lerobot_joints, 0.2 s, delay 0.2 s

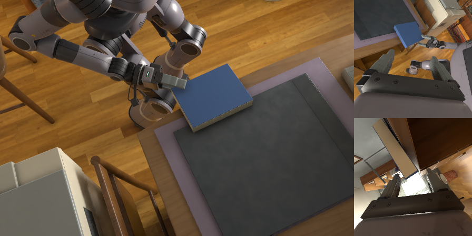R joints -58 14 0 128 -165 -11 99, 279 -254 772, 98 14 -16, -19 25 -95, 68. L joints 56 30 -40 102 -78 82 -17, 417 39 991, -15 -81 -57, -95 -5 31, 94. Torso joints 314. Camera 554 -752 1783, -22 35 -91, 92 39 -8
{"right_j1.pos": -58.1, "right_j2.pos": 14.0, "right_j3.pos": -0.3, "right_j4.pos": 128.4, "right_j5.pos": -165.0, "right_j6.pos": -11.3, "right_j7.pos": 98.6, "right_grip.pos": 72, "left_j1.pos": 56.1, "left_j2.pos": 29.8, "left_j3.pos": -40.1, "left_j4.pos": 101.9, "left_j5.pos": -77.8, "left_j6.pos": 82.0, "left_j7.pos": -17.5, "left_grip.pos": 100, "t1.pos": 314.0}

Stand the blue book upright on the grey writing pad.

{"right_j1.pos": -54.6, "right_j2.pos": 5.8, "right_j3.pos": -2.8, "right_j4.pos": 120.7, "right_j5.pos": -158.4, "right_j6.pos": -25.0, "right_j7.pos": 75.6, "right_grip.pos": 72, "left_j1.pos": 56.1, "left_j2.pos": 29.8, "left_j3.pos": -40.1, "left_j4.pos": 101.9, "left_j5.pos": -77.8, "left_j6.pos": 82.0, "left_j7.pos": -17.5, "left_grip.pos": 100, "t1.pos": 313.8}
